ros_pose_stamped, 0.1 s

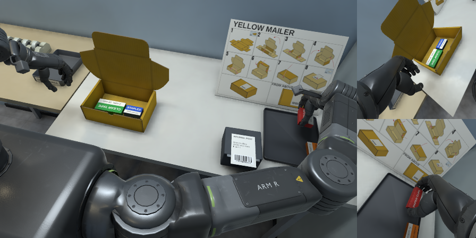R 567 -609 83, 0 0 -100, 100 -7 0, 65, tips 15 6 125, 21 87 125, 3 86 125, -13 87 122, -27 83 109. L 415 216 158, 0 0 -100, -86 52 0, 31, tips 14 -24 124, 21 -69 125, 4 -69 125, -12 -70 122, -28 -73 109. Base. Camera -76 -289 712, 62 13 -77, 23 -97 3
right_pose: {position: {x: 0.5670, y: -0.6091, z: 0.0834}, orientation: {x: 0.730, y: 0.683, z: -0.002, w: 0.001}}
right_gripper: {position: 0.0653}
right_thumb: {thumb_x: 0.0153, thumb_y: 0.0063, thumb_z: 0.1245}
right_index: {index_x: 0.0210, index_y: 0.0867, index_z: 0.1254}
right_middle: {middle_x: 0.0035, middle_y: 0.0865, middle_z: 0.1251}
right_ring: {ring_x: -0.0130, ring_y: 0.0865, ring_z: 0.1220}
right_little: {little_x: -0.0273, little_y: 0.0832, little_z: 0.1094}
left_pose: {position: {x: 0.4146, y: 0.2160, z: 0.1577}, orientation: {x: 0.492, y: -0.870, z: -0.001, w: 0.001}}
left_gripper: {position: 0.0305}
left_thumb: {thumb_x: 0.0144, thumb_y: -0.0239, thumb_z: 0.1243}
left_index: {index_x: 0.0214, index_y: -0.0695, index_z: 0.1253}
left_middle: {middle_x: 0.0043, middle_y: -0.0695, middle_z: 0.1250}
left_ring: {ring_x: -0.0125, ring_y: -0.0700, ring_z: 0.1217}
left_little: {little_x: -0.0277, little_y: -0.0726, little_z: 0.1093}
base: {forward: 0.0000, left: 0.0000, turn_left: 0.000}

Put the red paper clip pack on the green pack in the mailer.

right_pose: {position: {x: 0.5587, y: -0.5677, z: 0.1252}, orientation: {x: 0.727, y: 0.687, z: 0.003, w: 0.001}}
right_gripper: {position: 0.0504}
right_thumb: {thumb_x: 0.0154, thumb_y: 0.0210, thumb_z: 0.1244}
right_index: {index_x: 0.0207, index_y: 0.0787, index_z: 0.1253}
right_middle: {middle_x: 0.0036, middle_y: 0.0807, middle_z: 0.1243}
right_ring: {ring_x: -0.0127, ring_y: 0.0850, ring_z: 0.1220}
right_little: {little_x: -0.0274, little_y: 0.0837, little_z: 0.1094}
left_pose: {position: {x: 0.4145, y: 0.2160, z: 0.1577}, orientation: {x: 0.492, y: -0.870, z: -0.001, w: 0.001}}
left_gripper: {position: 0.0308}
left_thumb: {thumb_x: 0.0145, thumb_y: -0.0237, thumb_z: 0.1243}
left_index: {index_x: 0.0214, index_y: -0.0689, index_z: 0.1253}
left_little: {little_x: -0.0278, little_y: -0.0727, little_z: 0.1093}
base: {forward: 0.0000, left: -0.0001, turn_left: 0.000}
